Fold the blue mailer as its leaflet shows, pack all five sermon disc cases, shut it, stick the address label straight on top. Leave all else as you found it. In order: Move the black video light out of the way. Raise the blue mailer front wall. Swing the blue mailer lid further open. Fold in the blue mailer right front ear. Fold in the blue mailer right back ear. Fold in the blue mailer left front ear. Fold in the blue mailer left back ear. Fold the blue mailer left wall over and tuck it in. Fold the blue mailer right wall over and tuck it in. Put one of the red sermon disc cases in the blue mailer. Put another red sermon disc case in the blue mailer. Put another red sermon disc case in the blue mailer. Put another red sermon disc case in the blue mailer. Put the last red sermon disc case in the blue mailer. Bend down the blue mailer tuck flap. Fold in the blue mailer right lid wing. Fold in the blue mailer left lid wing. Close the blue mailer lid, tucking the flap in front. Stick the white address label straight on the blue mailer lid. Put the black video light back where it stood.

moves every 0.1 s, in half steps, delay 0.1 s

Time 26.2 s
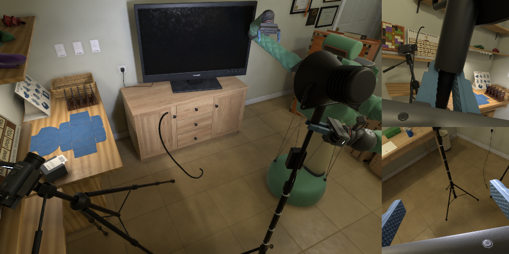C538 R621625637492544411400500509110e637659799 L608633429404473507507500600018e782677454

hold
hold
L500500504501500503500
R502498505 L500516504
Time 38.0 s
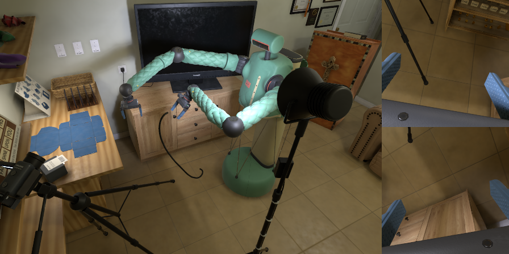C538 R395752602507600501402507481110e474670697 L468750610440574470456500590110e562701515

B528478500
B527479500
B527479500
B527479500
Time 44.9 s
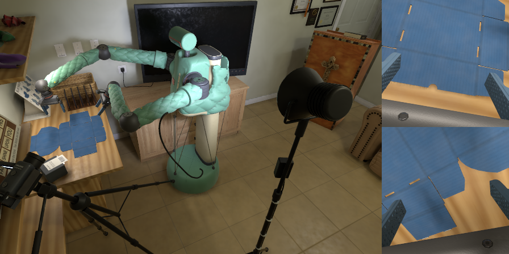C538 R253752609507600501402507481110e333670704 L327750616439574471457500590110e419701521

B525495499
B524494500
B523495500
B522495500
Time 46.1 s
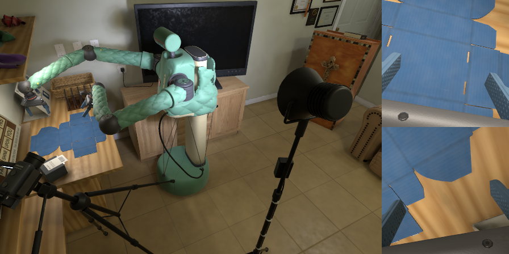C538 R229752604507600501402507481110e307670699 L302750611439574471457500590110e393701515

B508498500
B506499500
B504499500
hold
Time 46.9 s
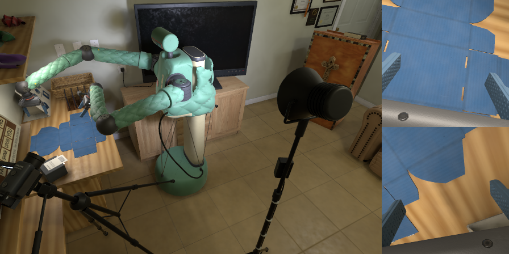C538 R225752603507600501402507482110e304670698 L299750610439574471457500590110e390701515

R517590485 L514600493e508560497
R513584486500498500500 L514596493502498501500e510562498
R515582489 L518594494e508562501
R517578490501498503500 L517588496e507558503
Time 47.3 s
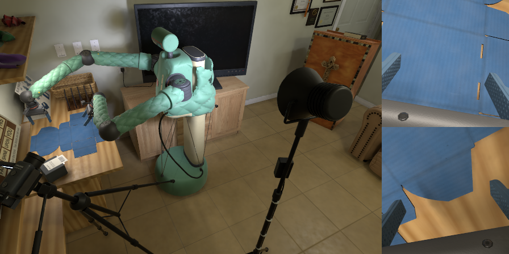C538 R228770600508600501402508481110e303678695 L301771608440574471456500590110e391711514

R514554493 L512562498
R506528496 L507538499
R502516501 L504518502
R502514501 L502514501
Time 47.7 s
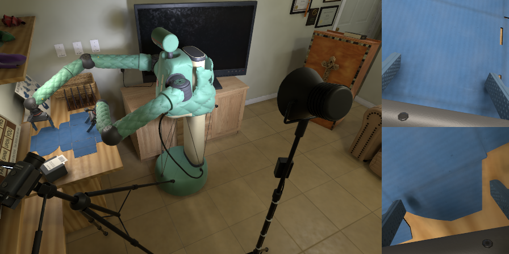C538 R230781599507600502402507480110e302684693 L303783608440574471456500590110e393720514

R502508501 L502516501
L501524498
L501526498
hold
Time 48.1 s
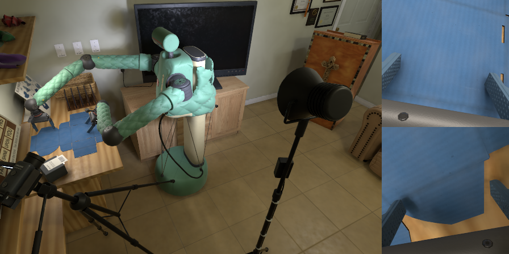C538 R230783599506600502402507480110e302686692 L303784608438573470456500590110e393721514

hold
R501510498498500499500
R503516499
R506514500
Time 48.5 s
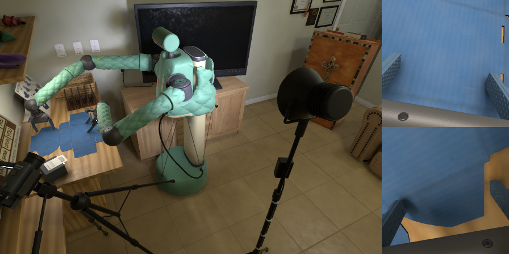C538 R230785598507600501402507480110e302687692 L303784608438573470456500590110e393722514

R508502501
R513502501
R513502501
R511502500
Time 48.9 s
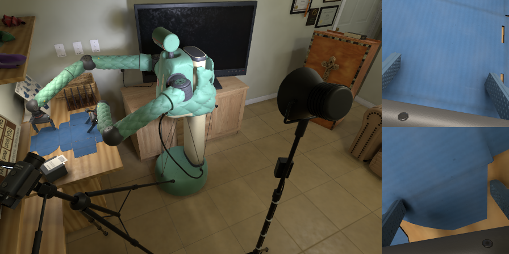C538 R231785599505600501402505480110e302687692 L303784608438573470456500590110e393722514

R508502501498500495500
R508500501486502492500
R508500501472504490500 L501526498
R507500503465504490500
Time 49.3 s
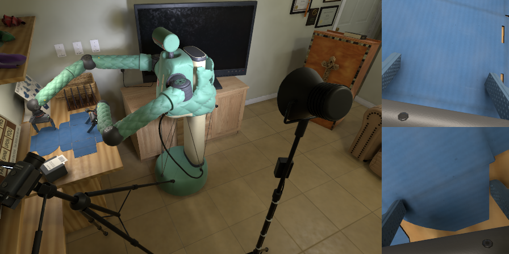C538 R231785599507600494402506481110e301688696 L303784608438573470456500590110e392722514

R506498500465504490500
R508498497470510489500e496534540
R509498493479518493500
R509498493489522495500
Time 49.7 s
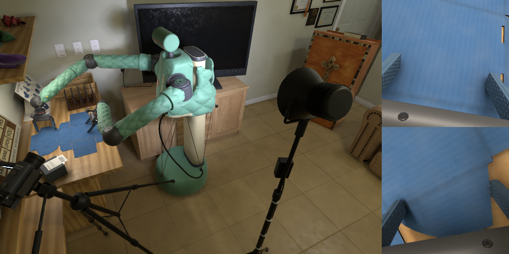C538 R231785598510595469402505483110e299692709 L303784608438573470456500590110e393722514

R508492492498520495500
R510474498
R511454505
R514444508501500498500
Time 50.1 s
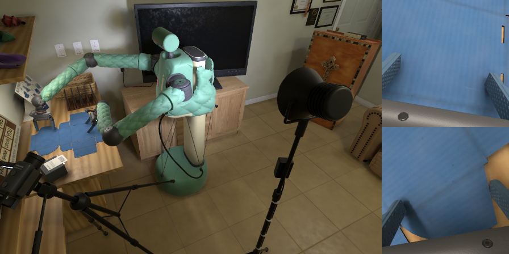C538 R232782597508593465400506494110e299690713 L303784608438573470456500590110e393722514

R516442509
R520442510501498498500
R525442513
R529440514502496496500
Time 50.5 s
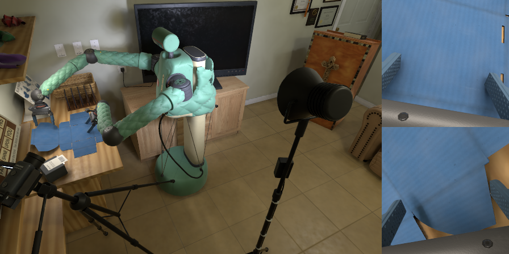C538 R234770598508593465400505492110e300684717 L303784608438573470457500590110e393722514

R534438517503496497500
R539436521503494497500e506468518
R545434523502494496500e506466522
R549434527502492496500
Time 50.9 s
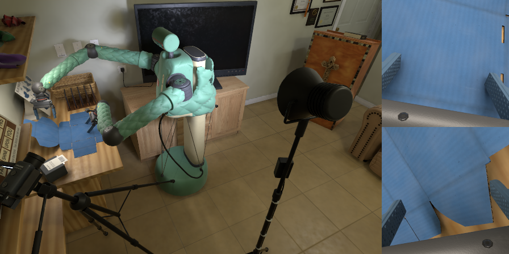C538 R240758602509594466401505488110e301676724 L303784608438573470457500590110e393721514

R554432531501490498500
R561438535501486498500
R568442539501484498500
R576446545501482498500e514476554
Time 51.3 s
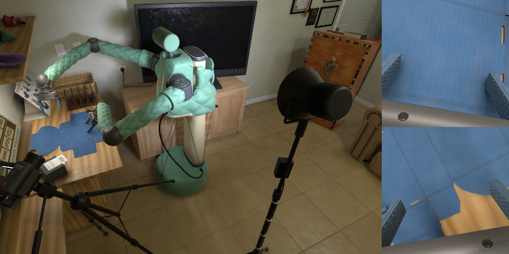C538 R252745609513594467402506480110e303668735 L303784608438573470457500590110e393722514

R582454548501482498500e514480554
R589464552500480500500e516484559
R592478554500480500500e516494561
R593494552501484498500e516498559
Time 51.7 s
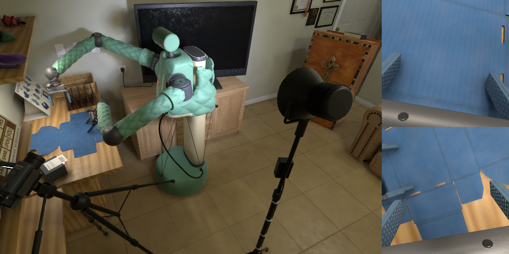C538 R269737619517594469406506467110e307662749 L303784608438573470457500590110e393722514

R588504548501488498500
R591518547501492498500
R587528541
R585536540e512512540
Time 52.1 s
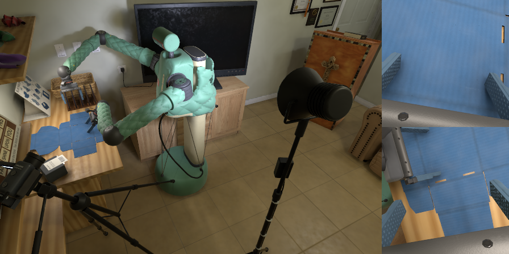C538 R287739629519593470408506460110e312662762 L303784608438573470457500590110e393722514

R578538537
R571540532
R564542529
R539528516
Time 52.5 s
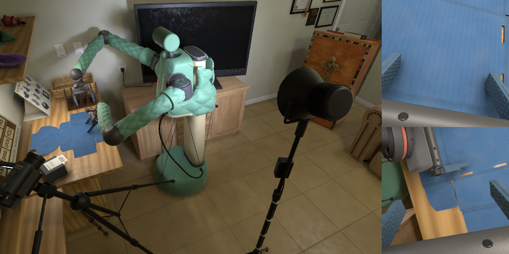C538 R303748637519593470408506460110e315664772 L303784608438573470457500590110e393722514

R515510506
hold
hold
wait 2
R502498496
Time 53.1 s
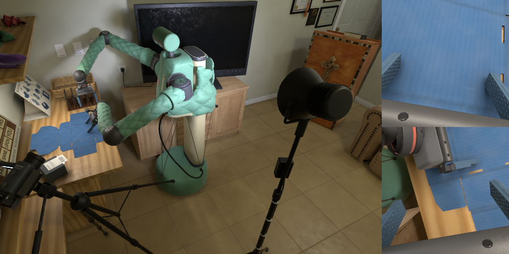C538 R306751638520593470408507460110e315666774 L303784608438573470457500590110e393722514

R502498494
hold
hold
hold
R469472485e493490475
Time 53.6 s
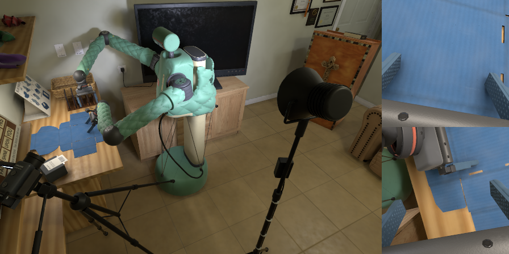C538 R306751638520593470408507460110e315666774 L303784608438573470457500590110e393722514

R436450471e487482458
R414442462
R412454461
R411462465
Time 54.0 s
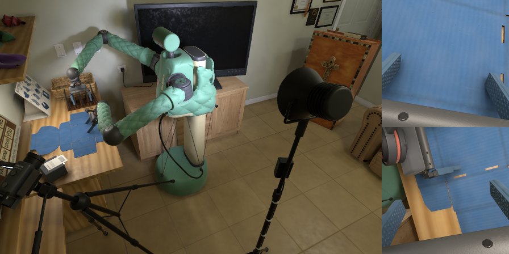C538 R295743633520593471409507460110e314663768 L303784608438573470457500590110e393722514

R409468468e481496442
R405480479501508503500
R402488489501514503500 L499522497
R415498516500514500500 L501506498e497498503
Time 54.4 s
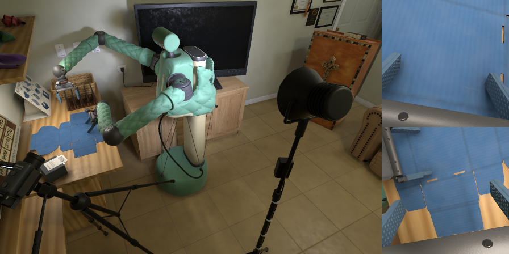C538 R275736627519594470408507462110e310662758 L303784608438573470457500590110e393722514

R440504535499508502493 L500490494503498493500
R498524536504502506500 L499486476510498482500
R559542520510494508489e500502504 L502488455516498472500
R592554508511490511500e499496497 L505492441518500467500
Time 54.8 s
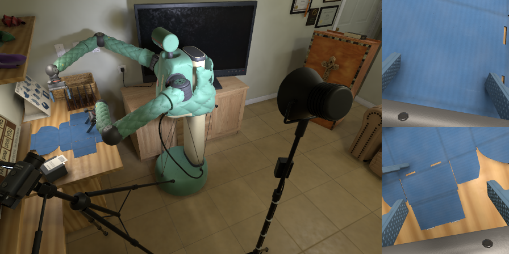C538 R262739632517594470406507468103e310664760 L302783606443577472456500590110e394719513

R595558507511490511493e498498495 L504494439519500465500
R589560509511492509500 L501498442518500462500
R585560510512492507493 L497500445517500464500
R584562507511492509500 L497498445517500464500
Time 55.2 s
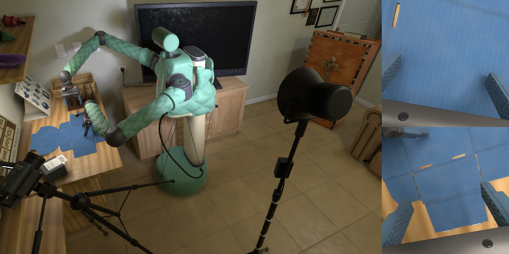C538 R281751633511597479408502462088e311662762 L303782594465592483456500590110e401716506

R584560501511492509500e488502462 L502496444517500464500
R586560493511496509500e486494446 L503494442517500464500
R587560484512502512500e479514441 L502496444518500467500
R582558476512508514500e473534435 L501506466511500479500
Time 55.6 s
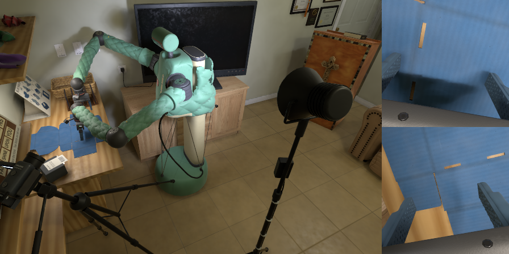C538 R298765634506599487409500458081e310661757 L302782583490599495456500590110e404715503

R576562473511510511497 L503518488
R567566474509510510500 L504518502
R558566477509508510500 L503514499
R535542484 L503516499
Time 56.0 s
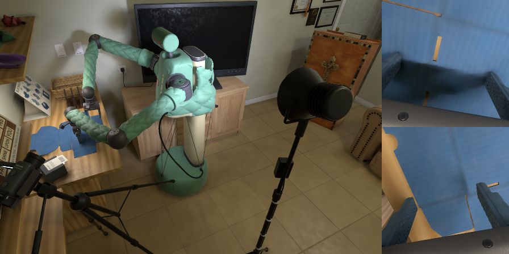C538 R314778629497600495407495463078e306665743 L302785578500600500456500590110e404717503

L504522500
L504524500
R500498500
hold
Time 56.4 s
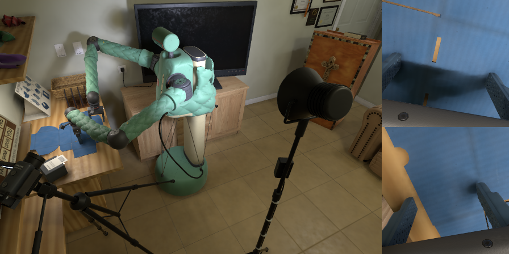C538 R318784627494600497407493465078e304666737 L302785578499600500456500590110e404718504

hold
R498506499500502500500
R496510500
R494508498501502503500
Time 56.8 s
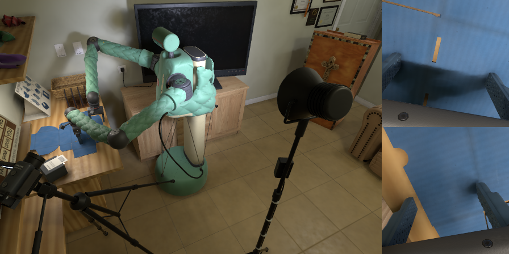C538 R318784627494600497406494465078e304667736 L302785578499600500456500590110e404718504

R495502496
R492502494
R491502496
hold
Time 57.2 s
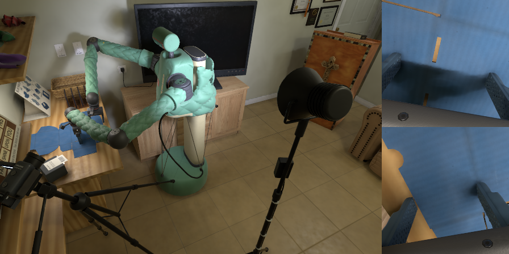C538 R317785627494600498406494466079e304667736 L302785578499600500456500590110e404718504

R493500497495500502500
R493500495484500497500
R495498496471498492500e503532564
R494498498463498491500 Le496508505
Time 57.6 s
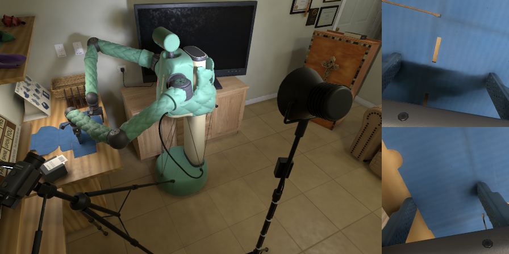C538 R316785626497600494406495465079e304669739 L302785578499600500456500590110e404718504

R495496496463496491500
R496498494470490494500
R495498491478486495500
R498496490487482499500
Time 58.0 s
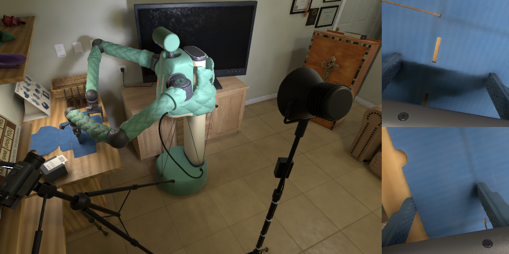C538 R317785626507595471407495463079e306677755 L302785578499600500456500590110e404717504

R499492491495482502500 L507524499
R497476492498488504500
R490458492e502482496
R482450490505502504500
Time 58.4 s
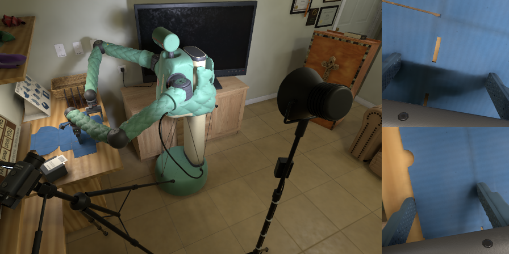C538 R317783625512594468412495453079e306679757 L302785578499600500455500590110e404717504

R477452488512504503500
R467452482516506503500
R456454475518508503500
R449460472514506504500
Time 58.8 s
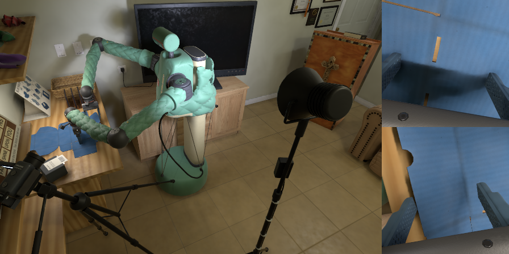C538 R312774623511596475411499454080e306672754 L302785578499600500455500589110e404717504

R443472470507504505500e493488456
R439490470e491500459
R437508469e488516456
R443520471499500502500e487526458
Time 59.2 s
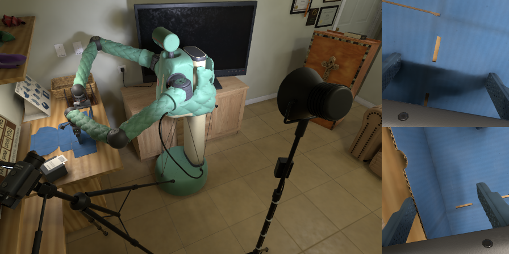C538 R301768618510598481410501457078e305668746 L302785578499600500455500589110e404717504

R450524475
R458526480
R468528484
R477526488
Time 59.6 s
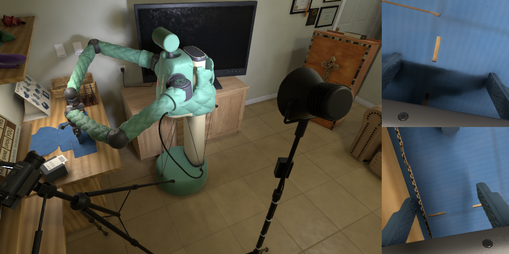C538 R290773613510598481410501457078e303673739 L302785578499600500455500589110e404717504

R488518493
R503496503
R518474514498500504488
R531460530500492506500
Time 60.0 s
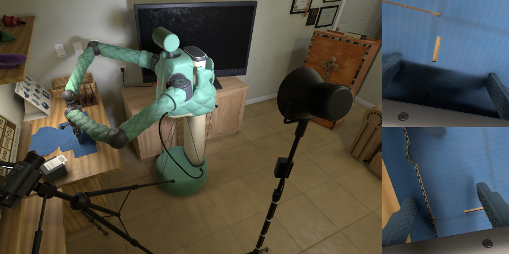C538 R288776612510598482410502457078e302675738 L302785578499600500455500589110e404717504

R536456543501486507477e511474535
R537454550503482508500e512474538
R537456552504480506467e513478540
R535464560506474511500e515482547
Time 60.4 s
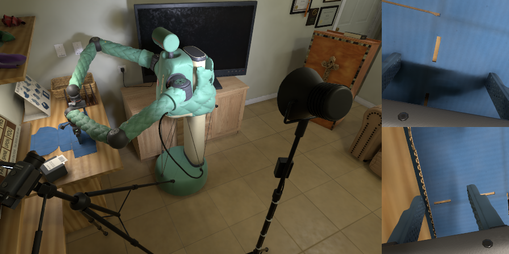C538 R294768619508598483414498450055e305669746 L302785578499600500455500589110e404717504

R530472567506470516500e517482548
R521482548504478510500e511490531
R508492516503492503500
hold
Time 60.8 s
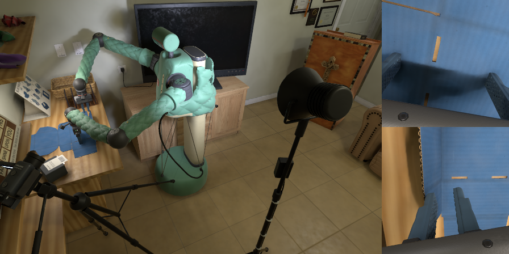C538 R300762631502599487424493435022e309664757 L302785578499600500455500589110e404717503

hold
hold
R467494497497514497518 L504504502501500498500
R431492493493528491536 L501486507500498500500
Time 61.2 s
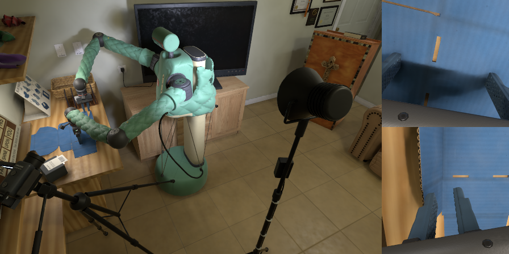C538 R300762631502599488424494435022e309664757 L302785578499600500455500589110e404717504

R412492491492534488500 L499480539495498513500
R413492490492534488537e489522485 L499478574487500527500
R420490484491534490500e487518473 L504484593482502533500
R421496476493534491507e483524463 L505486596483502536500
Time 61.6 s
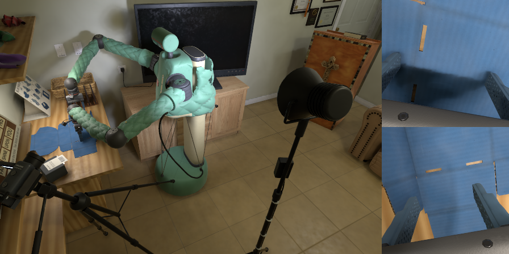C538 R283761630507598482412498453077e308668757 L301783585491599495454500589110e402716505

R420504464494526493500e479532448 L503490590483500534500
R412510450493520495506e475536431 L500492587484500532500
R415516440495516496500e474540417 L502504557489500521500
R421518436494516498507e476542414 L503516519
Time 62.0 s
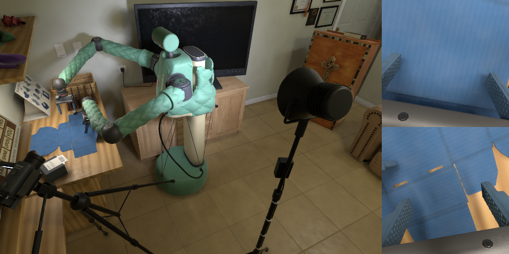C538 R265762623509597476404502471090e305672749 L302781605467593483454500589110e393715513

R423518431494516498500e477546406 L504518500
R423516431494514498506e480548403 L503514497
R426516434494514498500e484548400 L503514499
R424520433494516498506 L504522500499500502500
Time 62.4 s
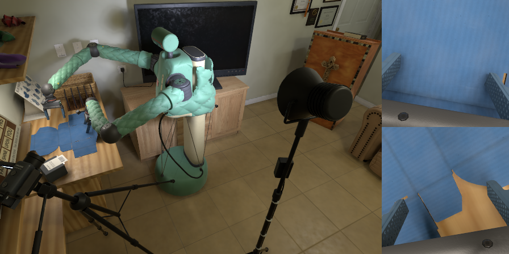C538 R248766609509595471402504482103e301678733 L302784607464591481454500589110e392716514

R424522433494516498500 L504524500495500511500
R426530434494514498500 L504522500492500518500
R453556456496510498500 L504522500489500521500
R481576479 L504522500489500521500e498516504
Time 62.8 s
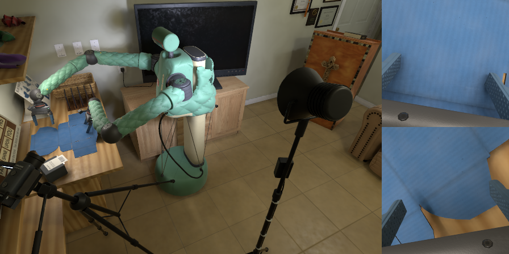C538 R232771596509594467401507493109e299688714 L302784607456587477454500589110e392717514

R498558495 L504522502489500521500e498518506
L504522502490500520500e497520507
L504522500495500511500
hold
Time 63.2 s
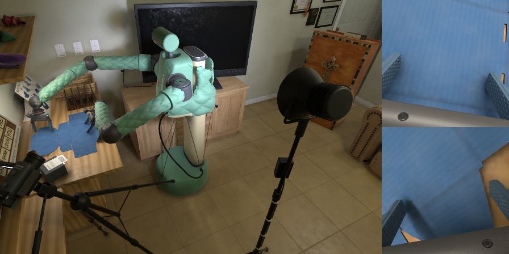C538 R229782593509594466400507495109e299695709 L302784608441574469454500589110e391717515

hold
R504506502
R507512503
R511510505 L503524499
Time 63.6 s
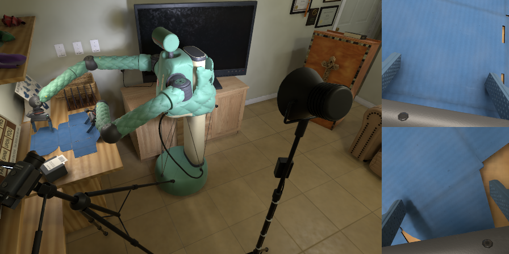C538 R229782593508594466400507495109e299695709 L302784608439573468454500589110e391718515

R513502505
hold
R507496503501500498500
R507482503501500487500
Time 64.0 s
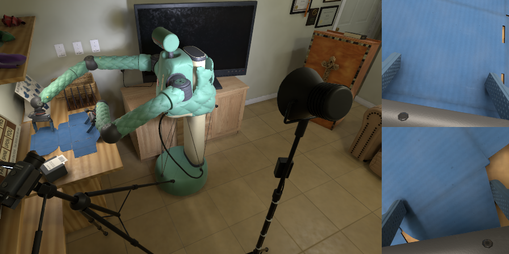C538 R231784594508594466400506494109e299696711 L302784608439573469454500589110e391718515

R509466504502500475500
R511456505501500468500
R511452505501498466500
R512448507500496465500
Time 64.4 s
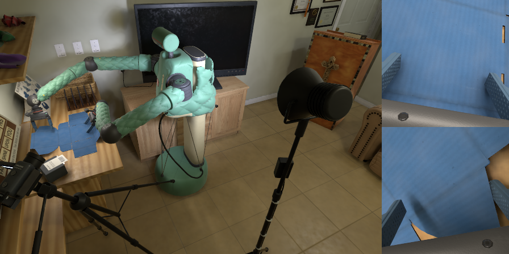C538 R231778594520592466402519494109e299697708 L302784608439573469454500589110e391717515

R514444508499496467500
R516444509501494472500e508510445
R518442510500492478500
R525438513500492489500
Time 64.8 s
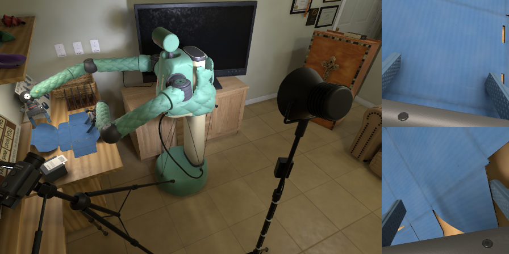C538 R233768596541585467409540490109e300698702 L302784608439573469454500589110e391718515

R532440518501490498500
R540438523501488509500
R543444522500490515500
R531462515500494511500
